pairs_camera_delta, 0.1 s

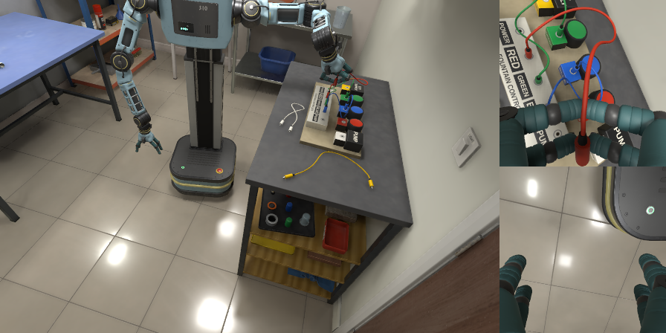R -596 -102 1644, -9 69 72, 99 10 4, 112, tips 19 -66 131, 19 66 131, -19 66 131, -19 -66 131. L 369 -353 1144, 50 44 74, 74 22 -63, 0, tips 19 5 106, 19 -5 106, -19 -11 107, -19 11 107. Base. Camera 1612, 9 -69 -72

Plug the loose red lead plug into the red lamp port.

R: position x=+0 y=+0 z=+0 thumb thumb_x=+0 thumb_y=+0 thumb_z=+0 index index_x=+0 index_y=+0 index_z=+0 middle middle_x=+0 middle_y=+0 middle_z=+0 ring ring_x=+0 ring_y=+0 ring_z=+0 | L: position x=+10 y=+32 z=-13 rotation rx=+8.4 ry=+17.1 rz=+2.4 thumb thumb_x=+0 thumb_y=-9 thumb_z=-7 index index_x=+0 index_y=+15 index_z=-13 middle middle_x=+0 middle_y=+16 middle_z=-14 ring ring_x=+0 ring_y=-17 ring_z=-13 | base forward=+0 left=+0 turn_left=+0.0
